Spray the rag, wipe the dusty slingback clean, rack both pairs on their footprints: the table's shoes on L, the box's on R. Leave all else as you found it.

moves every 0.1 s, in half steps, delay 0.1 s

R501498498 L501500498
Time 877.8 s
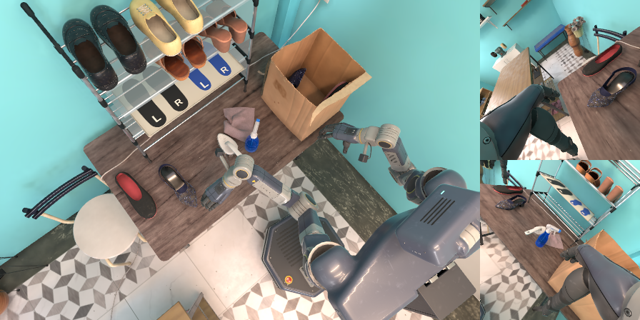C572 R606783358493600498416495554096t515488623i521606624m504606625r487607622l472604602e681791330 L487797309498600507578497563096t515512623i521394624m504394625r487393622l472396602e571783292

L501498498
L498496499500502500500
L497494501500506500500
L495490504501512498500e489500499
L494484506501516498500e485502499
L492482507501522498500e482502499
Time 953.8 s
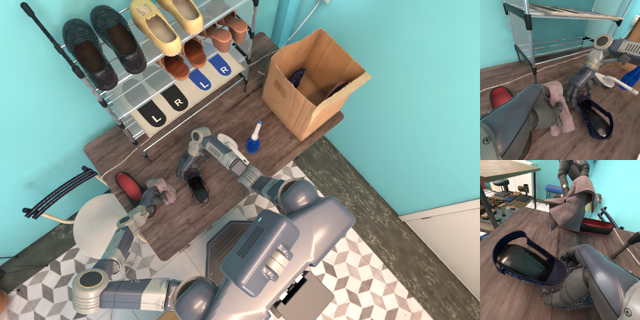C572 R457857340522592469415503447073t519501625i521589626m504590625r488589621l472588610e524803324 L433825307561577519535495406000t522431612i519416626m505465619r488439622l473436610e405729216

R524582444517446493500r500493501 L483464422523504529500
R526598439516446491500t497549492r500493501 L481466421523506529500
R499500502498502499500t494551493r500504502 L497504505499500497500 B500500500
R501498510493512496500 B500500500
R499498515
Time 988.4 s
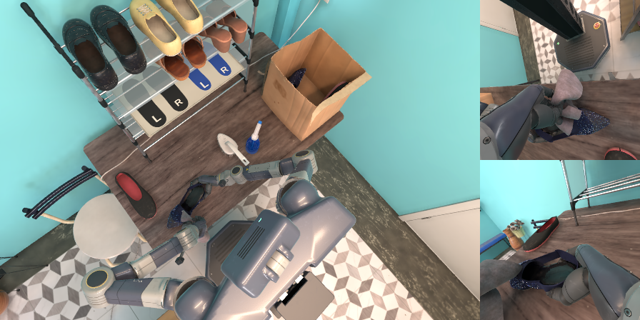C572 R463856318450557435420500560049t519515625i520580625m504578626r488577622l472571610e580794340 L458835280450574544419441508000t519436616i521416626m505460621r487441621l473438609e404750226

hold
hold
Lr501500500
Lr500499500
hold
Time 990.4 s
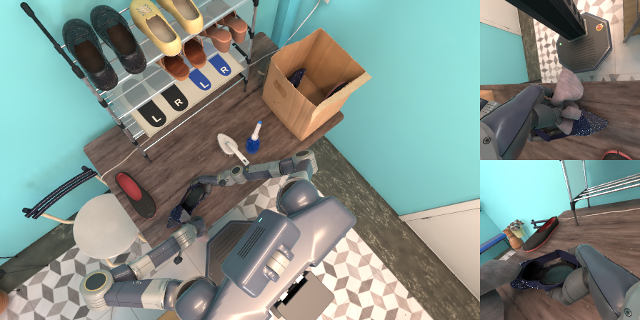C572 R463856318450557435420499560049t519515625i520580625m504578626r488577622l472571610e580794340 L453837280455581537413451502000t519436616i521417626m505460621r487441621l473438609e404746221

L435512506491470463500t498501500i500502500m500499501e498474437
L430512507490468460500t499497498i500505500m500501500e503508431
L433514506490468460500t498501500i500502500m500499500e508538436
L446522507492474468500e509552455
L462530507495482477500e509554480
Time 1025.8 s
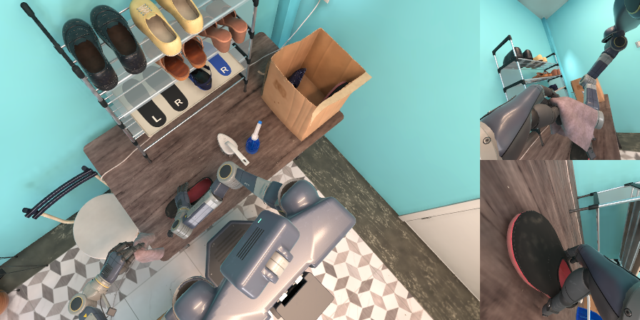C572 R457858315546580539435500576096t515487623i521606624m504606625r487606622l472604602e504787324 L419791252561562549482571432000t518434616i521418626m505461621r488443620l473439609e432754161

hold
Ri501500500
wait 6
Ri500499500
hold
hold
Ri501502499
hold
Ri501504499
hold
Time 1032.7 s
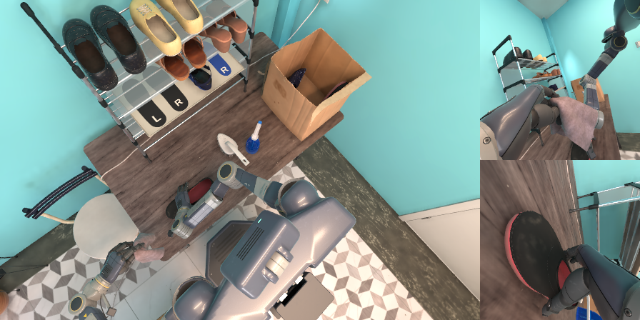C572 R457857315546580539435500576096t515487623i521606624m504606625r487606622l472604602e504787325 L419791252561562549482571432000t518434616i521418626m505461621r488443620l473439609e432754161

R496444495497500505500
R499442502491500513500t500501500i500499500m500499500r500499500l500499500e509480537
R506450515481500522500e535484558
R516462525475500530500e565496569
R523472533470502538500e592504573
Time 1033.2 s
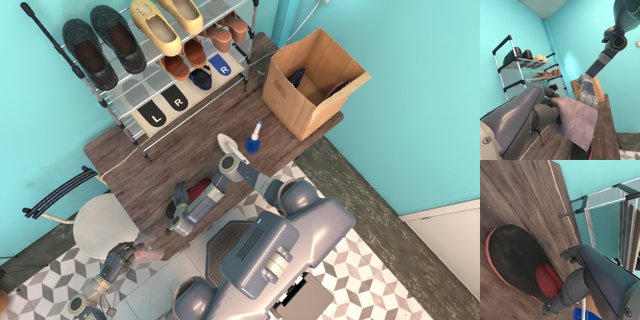C572 R456843317532591528435500576096t515489623i521605624m504605625r487605622l472601604e512783338 L419791252561562549482571432000t518434616i521418626m505461621r488443620l473439609e432754161

R528478536466502541500e615510570
R530484537464500542500e634512560
R534488537464500544500e650512543
R539492537464502544500e662508525
R543498537463500543500e669502504
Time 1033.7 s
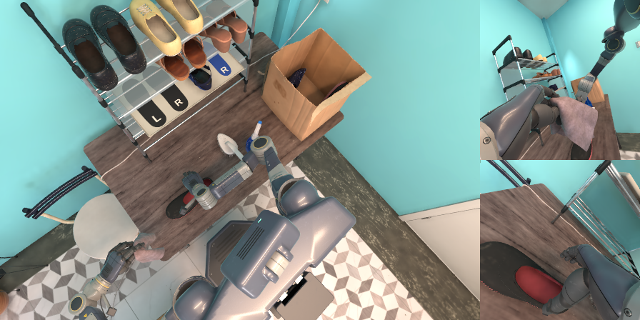C572 R462840325496600497435500576096t515489623i521605624m504605625r487605622l473600604e550786352 L419791252561562549482571432000t518434616i521418626m505461621r488443620l473439609e432754161

R548504538463500543500e669496483
R552510535464502544500e660486466
R557516533464502544500
R560520533463500543500
R559520530465500543500
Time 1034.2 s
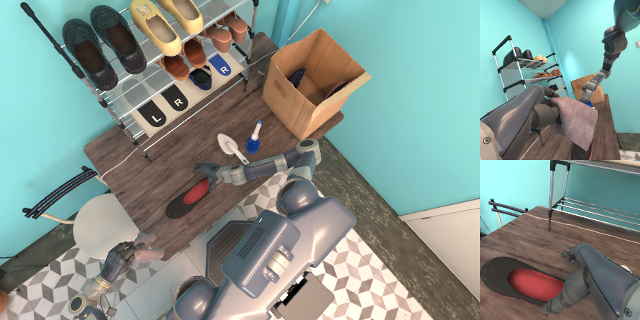C572 R474842333458583464435500576096t515489623i521605624m504605625r487605622l473600604e591781344 L419791252560562549482571432000t518434616i521418626m505461621r488443620l473439609e432754161

R554518527470502538500
R540514522477500526500
R525508513484500516500
R511504506492500510500
hold
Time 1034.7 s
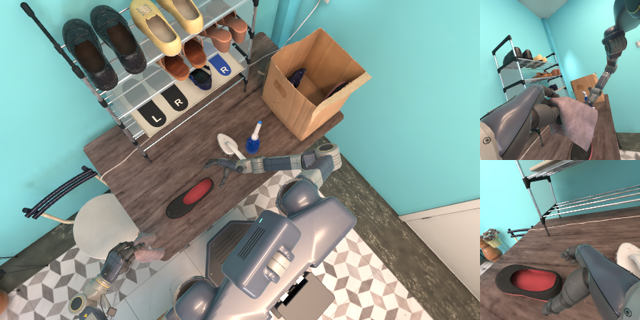C572 R484845338438559448436500576096t515489623i521605624m504605625r487605622l472601604e599777341 L419791253561562549482571432000t518434616i521418626m505461621r488443620l473439609e432754161

hold
hold
hold
hold
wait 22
R493508492
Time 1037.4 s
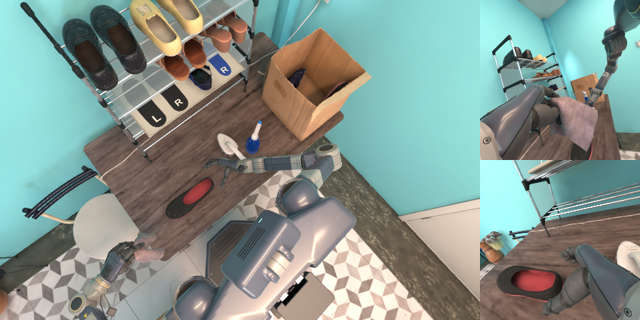C572 R483845338438559448435500576096t515489623i521605624m504605625r487605622l472602604e599777341 L419791252560562549482571432000t518434616i521418626m505461621r488443620l473439609e432754161

R483518481
R473526474
R470530472502498501500
R472528476
R476524478
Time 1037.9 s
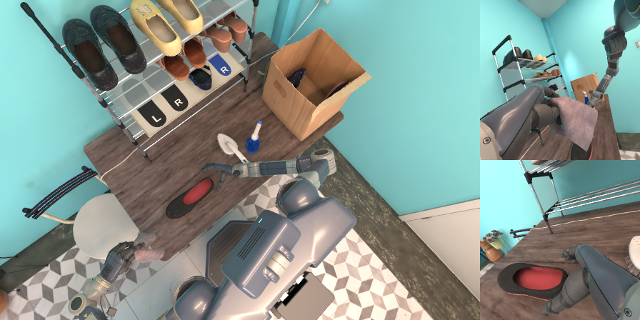C572 R476852332439559447435500576096t515489623i521605624m504605625r487605622l472602603e594787337 L419791252560562549482571432000t518434616i521418626m505461621r488443620l473439609e432754161

R481518481
R487514486
R491510491
R494506494
hold
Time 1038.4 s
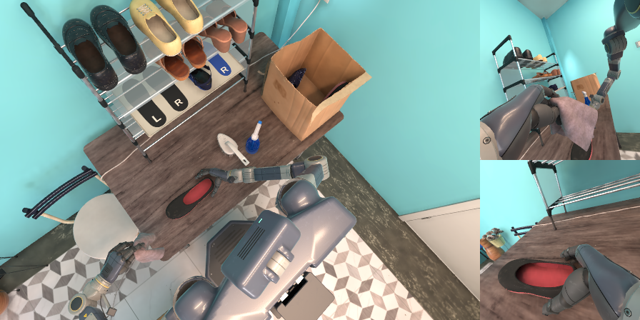C572 R472856328439559447435500576096t515489623i521605624m504605625r487605622l472602603e591793334 L419791252560562549482571432000t518434616i521418626m505461621r488443620l473439609e432754161

hold
Rt500510501i500493501m500496500r500496500l500496502
Rt500518502i500484501m500488500r500488500l500490505
Rt500516501i500486501m500488500r500489500l500489505
Rt500513500i500488500m500488500r500489500l500489503
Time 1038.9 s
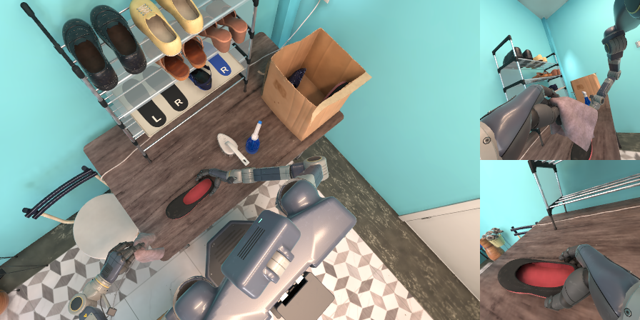C572 R472856328439559447435500576072t515505624i521589625m504593625r487594622l472591609e591793334 L419791252561562549482571432000t518434616i521418626m505461621r488443620l473439609e432754161

Rt500499500i500488500m500488500r500489500l500488501
Ri500501500m500492500r500488500l500496500
Rt501522499i500495500m500499500r500497500l500503500
Rt502544493i500485499m500499499r500498500
Rt504555486i500477497m501493499r501495499
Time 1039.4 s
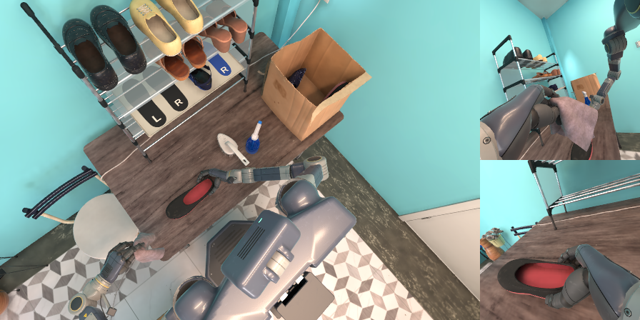C572 R472856328439559447435500576067t515506624i521587625m504590625r487589622l472587610e591793334 L419791252560562549482571432000t518434616i521418626m505461621r488443620l473439609e432754161

Rt504549487i499475497m501488499r501493500
Rt504548486i499472496m501485498l500498500
hold
hold
hold
R501476498
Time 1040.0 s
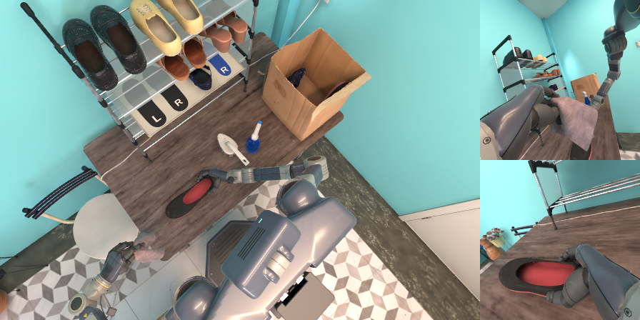C572 R472856328439559447435500576066t516508624i522587625m504590625r487589622l472585610e591793334 L419791252560562549482571432000t518434616i521418626m505461621r488443620l473439609e432754161

R503450499
R504426502
R504410505499504502500
R509402509499508502500
R514398517498512504500
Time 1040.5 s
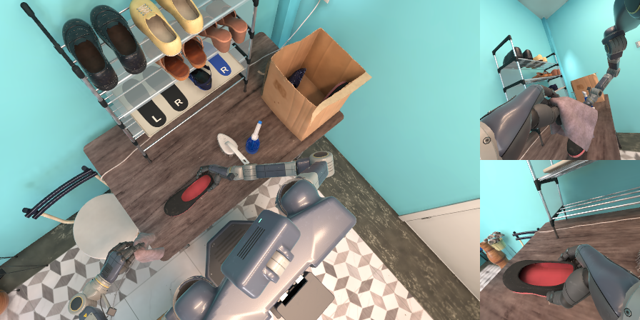C572 R474833330437559451438500579066t516508624i521587625m504590625r487589622l472585610e597785336 L419791252561562549482571432000t518434616i521418626m505461621r488443620l473439609e432754161

R518398521499516506500
R519398524499518506500e534474489
R520396527497518505500
R519396528497520505500
R519398528499520506500
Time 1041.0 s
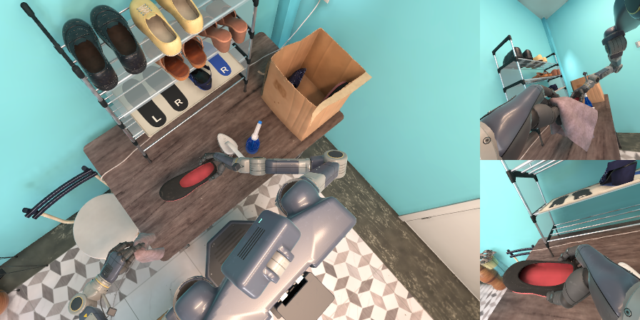C572 R478804339426556463454499589066t516508624i521587625m504590625r487589622l472585610e606777334 L419791252561562549482571432000t518434616i521418626m505461621r488443620l473439609e432754161

R520398527499520506500t502548486
R518402526499520506500e510480503
R515408527499522506500e500484512
R511418526499522506500
R507428529499524506500
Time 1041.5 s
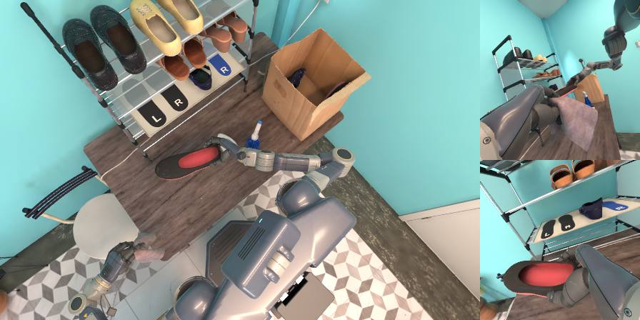C572 R481779347418553479474498596066t515508624i521587625m504590625r487589622l472585610e607772336 L419791252561562549482571432000t518434616i521418626m505461621r488443620l473439609e432754161

R503440529501526507500
R496454528500528509500e454522530
R489468528498530508500
R484482530498532508500
R477496530500536509500
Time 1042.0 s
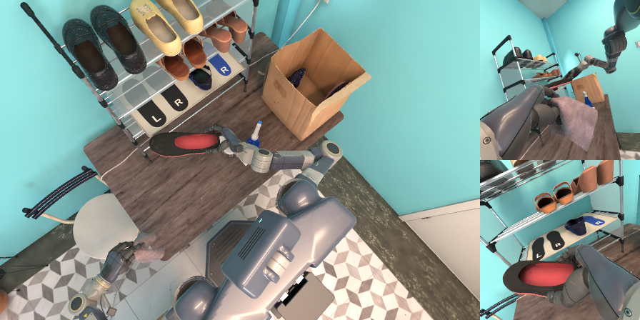C572 R479770355413548500499498600066t515508624i521587625m504590625r487589622l472585610e593778345 L419791252560562549482571432000t518434616i521418626m505461621r488443620l473439609e432754161

R472506530500538509500
R471510528501536507500e412528527
R475510525501532507500e425516521
R484508516499522506500
R491504509500514504500
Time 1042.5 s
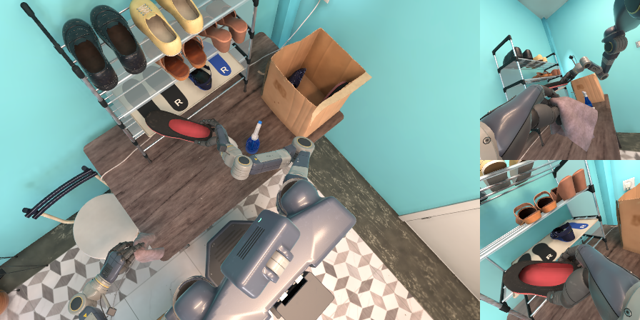C572 R471772364414543528530500595066t515508624i521587625m504590625r487590622l472585610e571785350 L419791252561562549482571432000t518434616i521418626m505461621r488443620l473439609e432754161

hold
hold
hold
R503498499501500503500
hold
hold
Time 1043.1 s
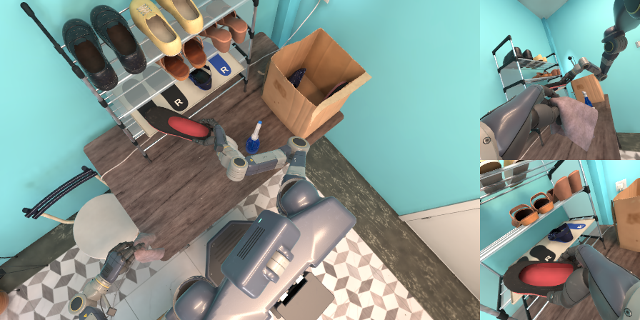C572 R471772364414542529532500595066t515508624i521587625m504590625r487590622l472585610e569786351 L419791252561562549482571432000t518434616i521418626m505461621r488443620l473439609e432754161

R483500511500506500500
R459502521498514499500e432490520
R438502525498520499500e405482523
R426502530498524499500e393480517
R424502534498526499500e390476509
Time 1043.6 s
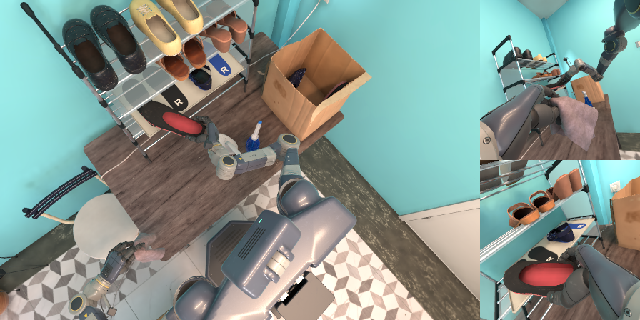C572 R460773370419544539543501590066t515508624i521587625m504590625r487590622l472585610e550783354 L419791252560562549482571432000t518434616i521418626m505461621r488443620l473439609e432754161

R424502534498526499500e395474500
R424502534498526499500e399470493
R425502537499526497500e401466485
R425502537499524497500e403464477
R426504535498524499500e407462470
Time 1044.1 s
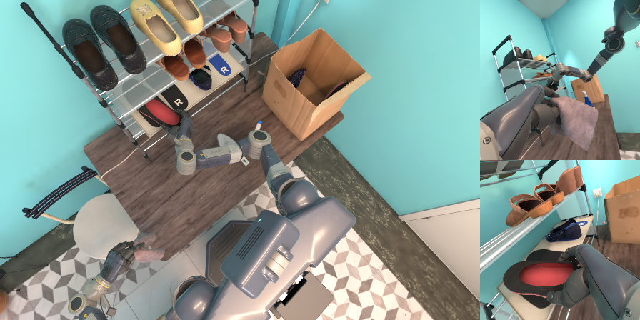C572 R436775381434548558566500575066t515508624i521587625m504590625r487590622l472585610e522774351 L419791252560562549482571432000t518434616i521418626m505461621r488443620l473439609e432754161

R441508529498520499500
R459512521498514499500
R478514515498508499500
R490516510500504500500
R496512507
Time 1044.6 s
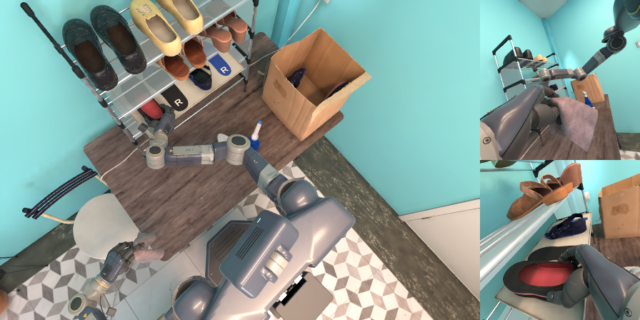C572 R425779386443551564575501566066t515508624i521587625m504590625r487590622l472585610e508769344 L419791252561562549482571432000t518434616i521418626m505461621r488443620l473439609e432754161

R498508504500500500500t502537493i499479498m500489499r501494500
R500502500t500513499i499493500m500496500r500498500
Rt500499500i500501500m500501500r500501500l500501500
Rt500498500i500502500m500502500r500502500l499502500
Rt500498500i500503500m500503500r500504500l500502500
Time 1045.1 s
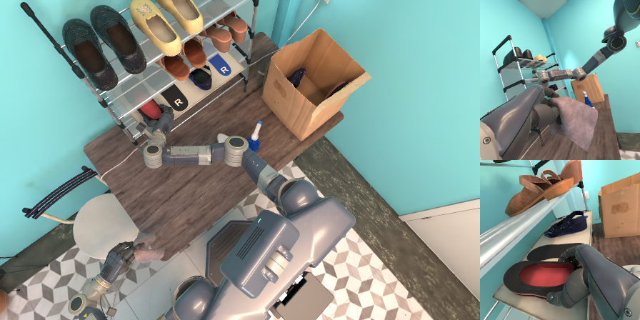C572 R424780387443551565575500566070t515505624i521589625m504592625r487591622l473586610e507769343 L419791252561562549482571432000t518434616i521418626m505461621r488443620l473439609e432754161

Rt500497499i500504500m500504500r500504500
Rt501488499i500511500m500511500r500511500l500509497
Rt501488500i500511500m500511500r500511500l499511496
Rt500493500i500505500m500505500r500506500
Ri500498500m500499500r500499500
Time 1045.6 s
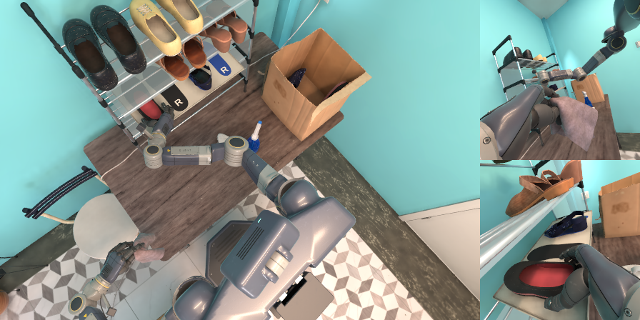C572 R424780387443551565575500566095t515493624i521602625m504604625r487603622l472597606e507769343 L419791252561562549482571432000t518434616i521418626m505461621r488443620l473439609e432754161

Rt500502500m500495500r500496500
hold
hold
hold
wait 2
R514496487 L513508523502506513500
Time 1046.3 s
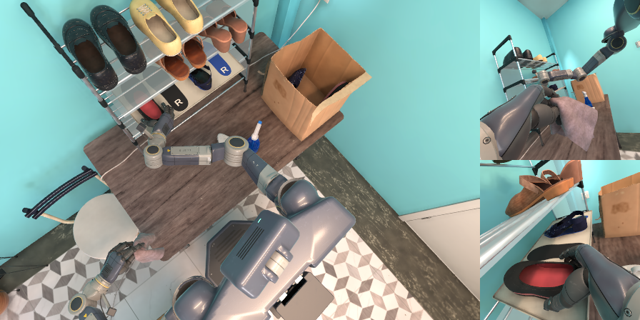C572 R424780387443551565575501566089t515495624i521599626m504599625r487600622l472599605e507769343 L419791252561562549482571432000t518434616i521418626m505461621r488443620l473439609e432754161

R524492472 L526516548506512526500
R534490464 L536524568509516537500
R542488457e519510511 L542530578510518544500t500498499i499505500m500499501r500501500
R554486456500494500500 L545532584511518547500t500494496i499507499m500500499
R564486458500486500500e552534517 L545532584511520547500t501490493i499510499m500501499r500502500
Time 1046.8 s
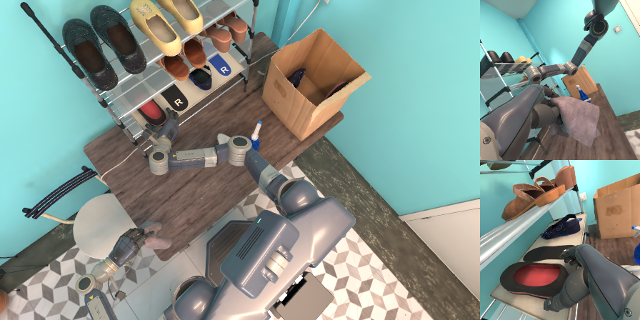C572 R432778378442551564575501567089t515495624i521599626m504599625r487600622l472599605e514773347 L426798269546576546452565441000t518434616i521418626m505461621r488443620l473439609e423757170

R576484464499476497500e575548518 L545532584511520547500t501487491i500512499m500502499r500502499
R585484474498468495500t500497500i500503500m500503500r500503500l500503498e592542523 L545532584513520548500t502484488i500515499m500503499r500501500
R586486481500464488500e599526527 L546532582513520548500t502483487i500516498m500503498
R578486486499462481500i500502500e598512524 L546534582511518547500
R571488491498460474500t500499500e593500521 L543536583511518547500r500498500
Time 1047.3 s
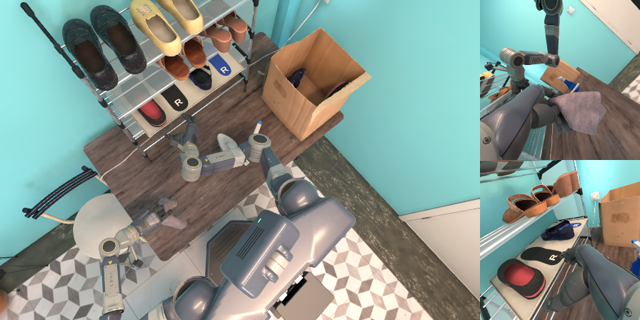C572 R454774369430557543550496586095t515492624i521602625m504602625r487602622l472598605e538782353 L438810295515586549415536462000t519432615i521419626m505464619r488445620l473439609e411756189

R568490496499460468500 L543536580511520547500r500498501
R565490497500460466500 L540534577510518544500r500499500
R564490496500460466500 L536530568510516540500r500502499
R564490496500460466500e580476507 L528522549509512530500r500502499
R562488495501460464500e578468508 L516512529506508519500r500502499
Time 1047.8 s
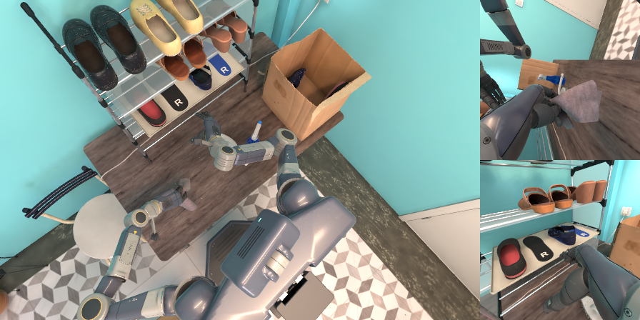C572 R471773368438576520515486598096t515491624i521602625m504602625r487603622l473598605e562778357 L446818314492583555403505478000t519432614i521418626m505464619r488445620l473439609e404749215

R560490494501460464500 L508504511r500501500
R560492494499460465500 Lt501487490i499514499m501500500
R560490494499458465500 Lt500493495i500509499m500498501r500498501
R559490496501458464500 Lt499500500i500504500m499496503r500497501
R559492496501460464500 Lt498504502i500502500m499495503r500497501
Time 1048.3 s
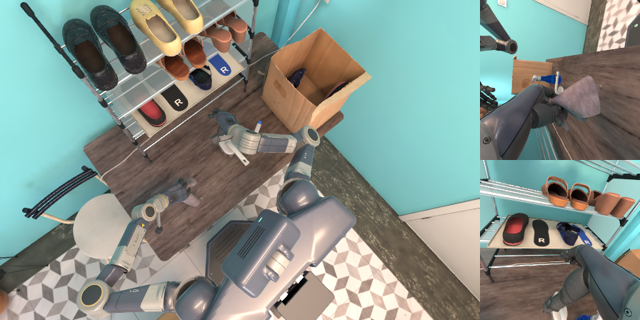C572 R489771367463593501471487595096t515491624i521602625m504602625r487603622l473598605e580770356 L447819317489582556402500480000t519432615i521418626m505463620r488445620l473439609e404748218

R558494493499462465500e543464496
R554494493499462468500 Lr500501500
R549494495500466470500 Lr500501500
R535496494501476478500
R523496496500484487500 Lr500499500
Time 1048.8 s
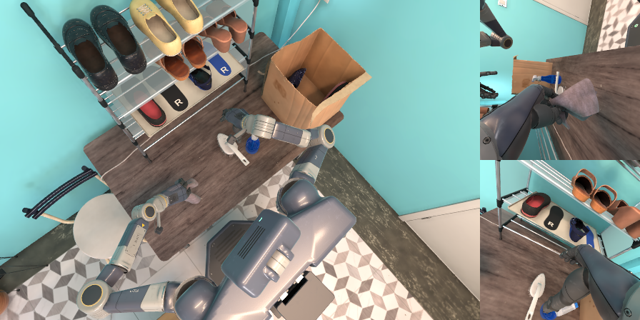C572 R504770366494600494439501579096t515491624i521602625m504602625r487603622l473598605e588763355 L447819317489582556402500480000t517435616i521418626m505459622r488444621l473439609e404748218

R511498497499492493500
hold
hold
Lr500501500
hold
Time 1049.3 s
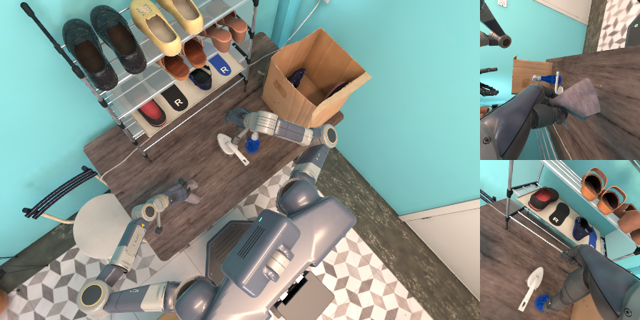C572 R507769366499600494435504576096t515491624i521602625m504602625r487603622l473598605e589762355 L447819317489582556402500480000t517435616i521418626m505459622r488443621l473439609e404748218

hold
R500498496 L499500497r500499500
R500500496 L497500496
hold
Lr500501500
